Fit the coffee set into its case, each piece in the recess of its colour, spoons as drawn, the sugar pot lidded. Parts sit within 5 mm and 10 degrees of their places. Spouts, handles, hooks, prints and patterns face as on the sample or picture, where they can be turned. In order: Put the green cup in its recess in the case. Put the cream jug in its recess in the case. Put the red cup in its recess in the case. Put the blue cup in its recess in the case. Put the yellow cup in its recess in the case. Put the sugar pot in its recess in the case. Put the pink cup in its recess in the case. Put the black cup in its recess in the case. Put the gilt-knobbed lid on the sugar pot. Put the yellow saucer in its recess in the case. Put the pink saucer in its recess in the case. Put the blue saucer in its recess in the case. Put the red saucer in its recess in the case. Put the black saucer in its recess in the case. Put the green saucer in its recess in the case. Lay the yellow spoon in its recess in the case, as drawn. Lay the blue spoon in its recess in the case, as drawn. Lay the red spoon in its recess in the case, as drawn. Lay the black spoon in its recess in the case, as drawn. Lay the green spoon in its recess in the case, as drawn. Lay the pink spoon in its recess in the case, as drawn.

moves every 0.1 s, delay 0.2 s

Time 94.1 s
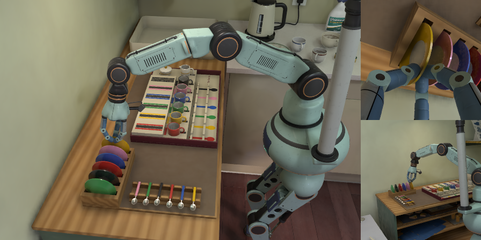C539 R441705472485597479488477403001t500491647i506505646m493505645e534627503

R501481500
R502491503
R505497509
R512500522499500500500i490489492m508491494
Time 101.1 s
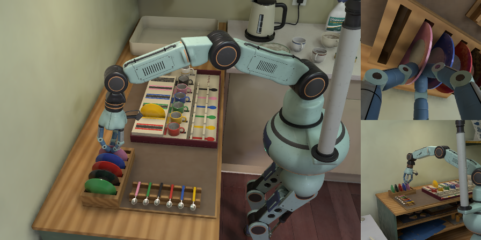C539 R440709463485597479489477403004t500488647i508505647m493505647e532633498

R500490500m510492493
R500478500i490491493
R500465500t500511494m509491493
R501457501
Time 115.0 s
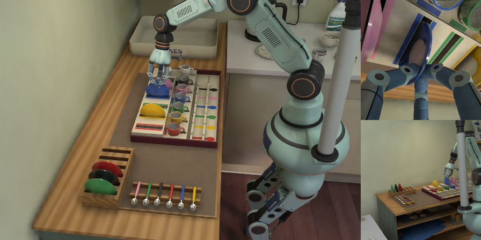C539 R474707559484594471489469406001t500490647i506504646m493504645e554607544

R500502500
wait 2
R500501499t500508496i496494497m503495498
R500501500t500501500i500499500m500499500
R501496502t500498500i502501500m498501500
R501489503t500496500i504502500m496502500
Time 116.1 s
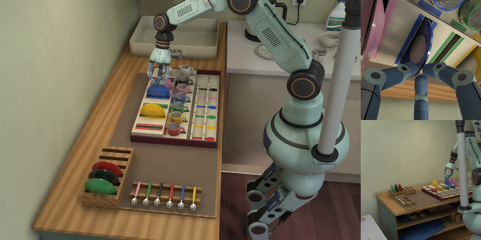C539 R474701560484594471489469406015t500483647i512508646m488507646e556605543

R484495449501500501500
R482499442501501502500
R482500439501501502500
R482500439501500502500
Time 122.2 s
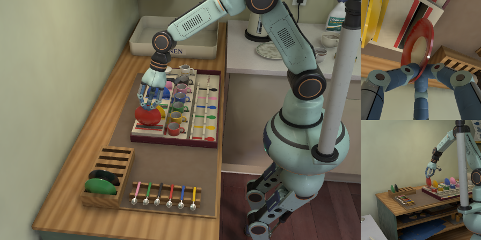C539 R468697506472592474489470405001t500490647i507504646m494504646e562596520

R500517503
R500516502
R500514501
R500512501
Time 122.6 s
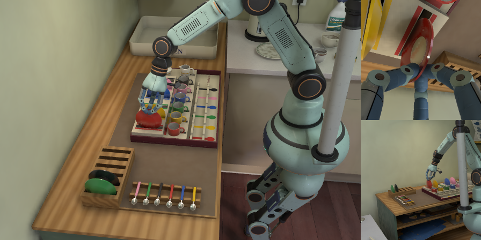C539 R469703507473592473489469405001t500490647i507504646m494504646e560598521

R500509500
R500505500
R500502500
hold
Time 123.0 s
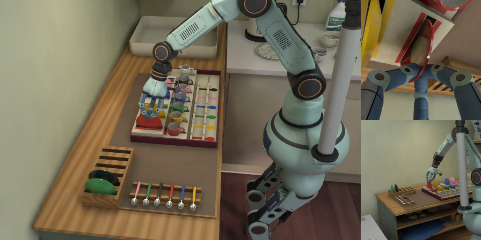C539 R468708507472592473489469405001t500490647i507504646m494504646e557600521

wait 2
R500501500t500508496i498495498m503495497
R500500500t500499500i499500500m501500500
R501495501t500498500i502501500m498501500
R501488503t500496500i504502500m496502500
R499477503t500491499i509505500m490505500
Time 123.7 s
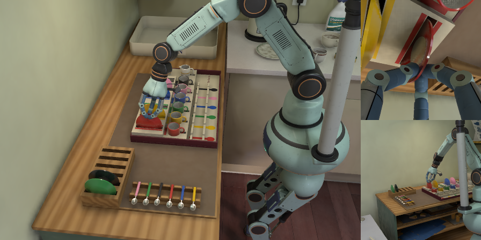C539 R469708507472592473489469405004t500487648i508505646m493505646e557599521

R497470499t500490499i510505501m489506501
R491477483501500501500t500493500
R485489464502501502500t500498500
R480496450502501502500i502501500
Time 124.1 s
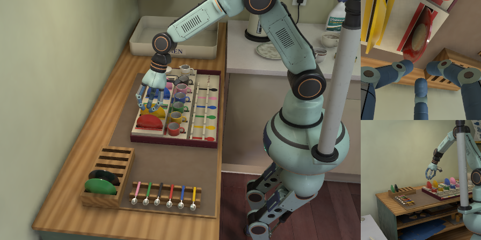C539 R467697505472592474489470405025t500478647i517510646m483510647e561597520

R478499444502501503500
R477500441502501503500
R477499440502501503500
R477500441502500503500
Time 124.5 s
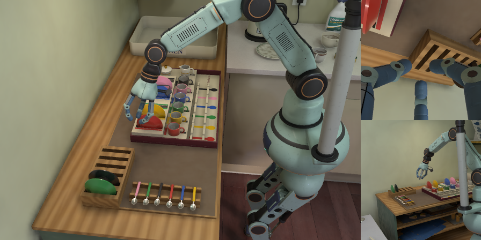C539 R458696482468592478489473404028t500478647i519511646m481511647e555601510

R476500441502500503500
R476500440502501503500
R477501441502501503500
R480505447501501503500
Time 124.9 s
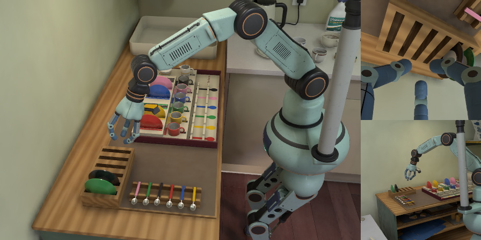C539 R447696456465592481489476404028t500478647i519511646m481511647e547612497

R483510457501501502500
R488513472
R494514485500500501500
R498508495
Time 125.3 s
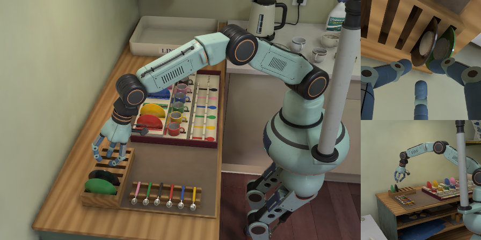C539 R440700437463592484488478403028t500478647i519511646m481511647e540626485

R500503499
hold
hold
R496508499t500506499i496498500m505497499
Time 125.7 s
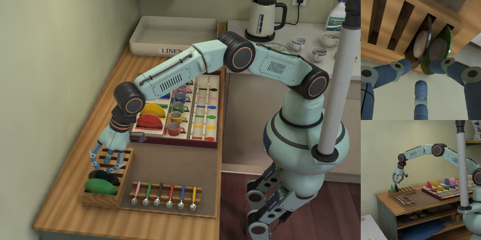C539 R440702435462591484488478403028t500478647i519511646m481511647e540628484

R494516498
R493517497499500501500t500505500i496498500m505497500
R494514498t500504500i496497500m504497500
R497507499t500504500i496497500m504497500
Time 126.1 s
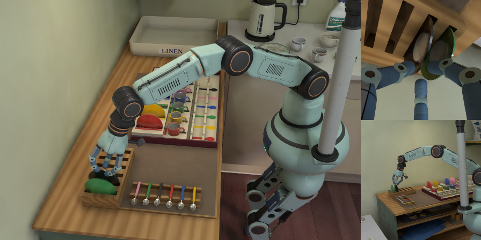C539 R438708435462591483488477403018t500483646i515509647m485509646e538632483

Rt500504500i496497500m504497500
Rt500504500i495498500m504498500
R500500500t500504500i495498500m505498500
Rt500499500i495497500m505497500
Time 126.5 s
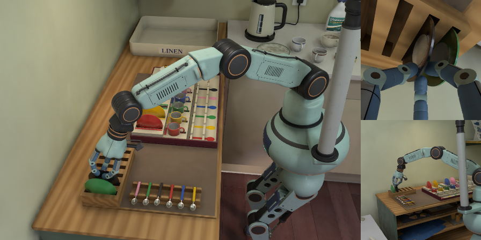C539 R437709434462591483489477403008t500488647i511506647m490506647e537633483

R500500500t500501499i498498499m502499499
R500498500t500506497i495496496m505496496
R500494500t500511495i491494493m509494493
R500487500t500512494i489492492m511492492
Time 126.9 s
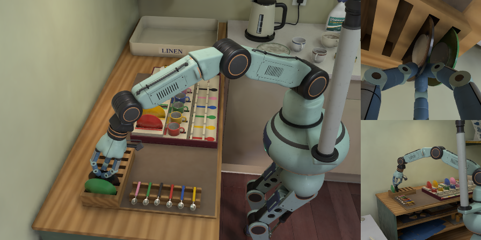C539 R437709434462591483489477403004t500487647i508505647m493505647e537633483

R500474500t500512494i489493492m511493492
R500462500t500511495i489493493m511493493
R501456501
R502455504m508493494
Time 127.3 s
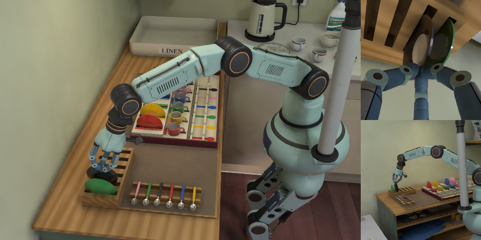C539 R437698434461591483489477403000t500489646i503504644m496504644e538630484

R504456514m509493494
R507459527
R511470542
R514481555499500499500
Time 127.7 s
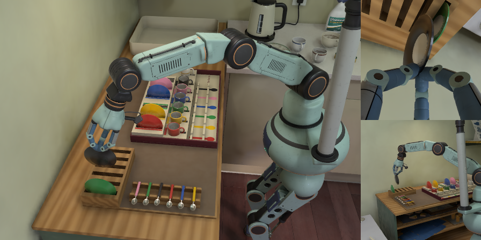C539 R438680440461591483489477403000t500489647i503504644m496504645e542622488

R516492560
R517498561
R517500561500500500500
R517500562
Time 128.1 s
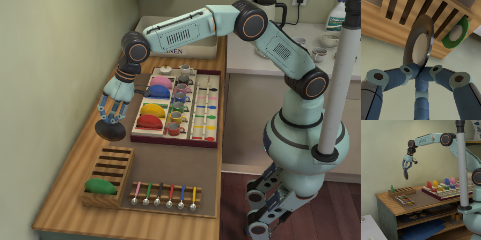C539 R445675465462590482489476404000t500489647i503504644m496504645e552606502

R517500562499500499500
R516500561
R516500561
R516500561500500500500
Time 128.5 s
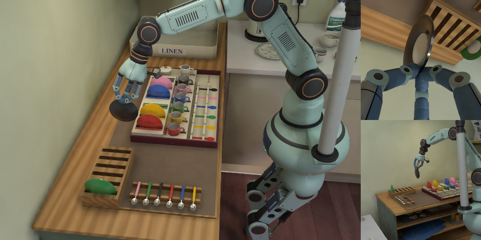C539 R452674492462590480489474404000t500489647i503504644m496504645e560597514

R516500561
R516500560
R516501560500500499500
R516500561
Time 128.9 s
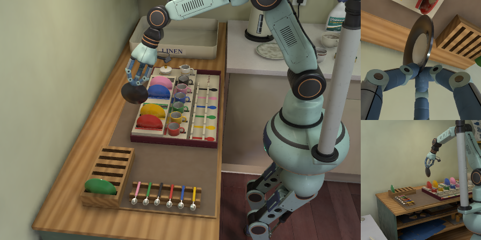C539 R459675519461590480489474404000t500489647i503504644m496504645e567593523

R516500561499500500500
R516500562
R516501560
R516501560
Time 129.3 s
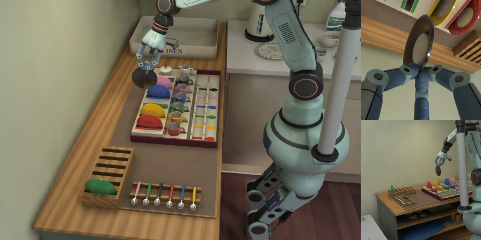C539 R466674546461589478489472405000t500489647i503504644m496504645e569593532

R516501561500500500500
R516504561
R516517560499500500500
R514531554
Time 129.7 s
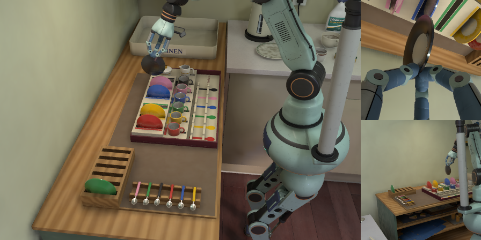C539 R473675573461589478489471405000t500489647i503504644m496504645e569596542

R510542541
R507544528
R504533514
R501518504
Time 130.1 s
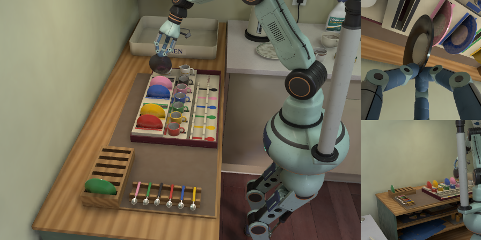C539 R478692591461589476490470405000t500489647i503504644m496504645e564603554

R500507500
R500502499
hold
hold
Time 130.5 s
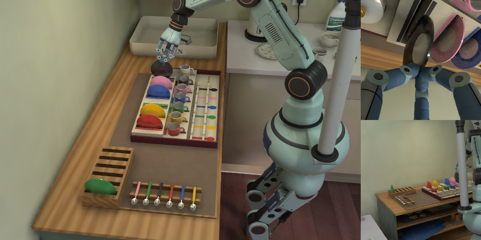C539 R478697592461589477489471405000t500489647i503504644m496504645e563605555

R500501500499501500500
R501503501
R501508502
R500513503
R500516503
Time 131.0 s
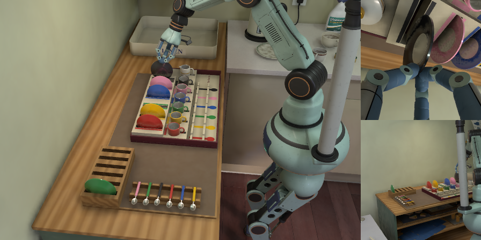C539 R478698593461589477488470405000t500489647i503504644m496504645e563605556

R500517503
R501515501
R500512500
R500509500
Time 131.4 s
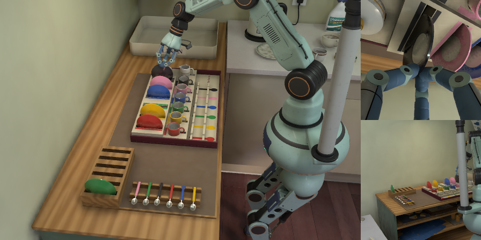C539 R478705594461589476488470405000t500489647i503504644m496504645e561608558

R500506500
hold
hold
R500502500t500505498i496496498m505496497
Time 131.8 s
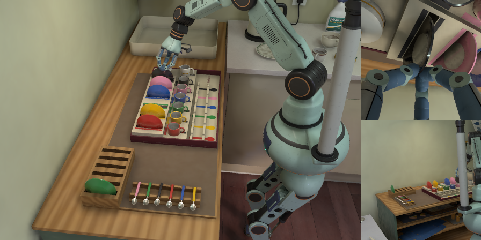C539 R479707594461589477488470405000t500490646i503504644m496504645e560609558

Rt500499500i499500500m501500500
R500497501t500498500i502501500m498501500
R500490503t500496500i503502500m497502500
R500478503t500490499i509505500m491505499
R499471498i511505501m490505500
R495478482t500494500i510504502m491504501
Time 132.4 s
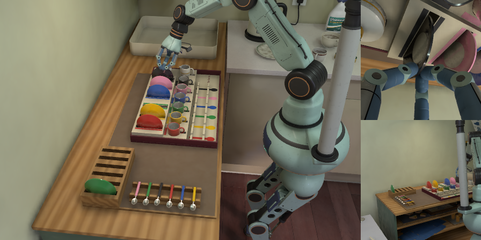C539 R479705595461589477488470405006t500486647i506506644m492506646e562608558

R491489464i507502502m494502502
R487496449501500500500i504501501
R486499441
R486500439
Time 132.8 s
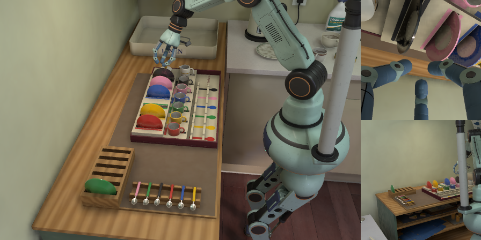C539 R476697584461589477488470405026t500478647i517510646m483510646e563602549

R485500439i501500500
R485500439501500500500
R485500439
R486499439
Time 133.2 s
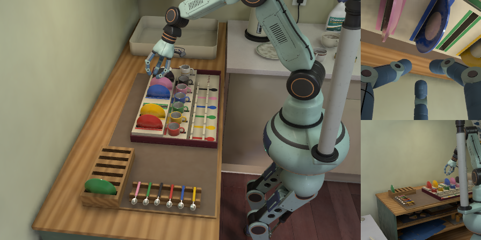C539 R469697558461589478488472405027t500478647i518511646m482511647e563598537

R486500439500499500500
R485500439501499500500
R485500440
R485499440500500500500
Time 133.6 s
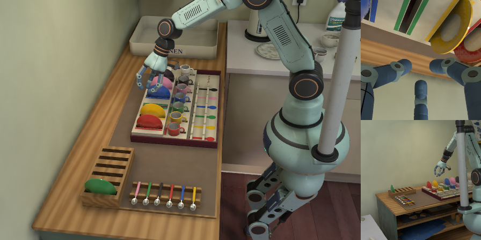C539 R463697531461590479489473404027t500478647i519511646m482511647e561597527

R486500439
R485500439500500500500
R485500439501500500500
R485500438
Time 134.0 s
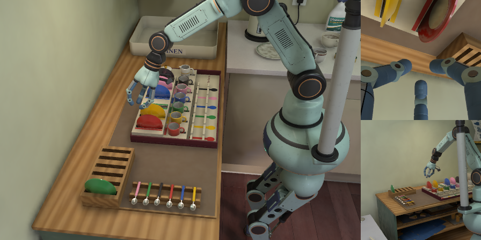C539 R457697504462590480488474404027t500478647i519511646m482511647e557599517

R485500438
R485500439500500500500
R485500439501500500500
R485500438
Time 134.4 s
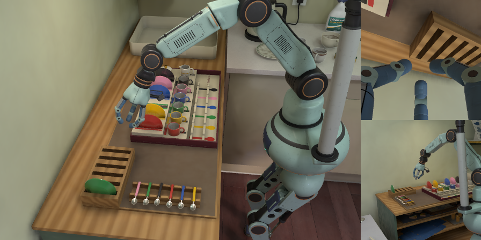C539 R450696477462591481488475404027t500478647i519511646m482511647e551605505

R486500439
R485500440
R485501441501500501500
R487505446
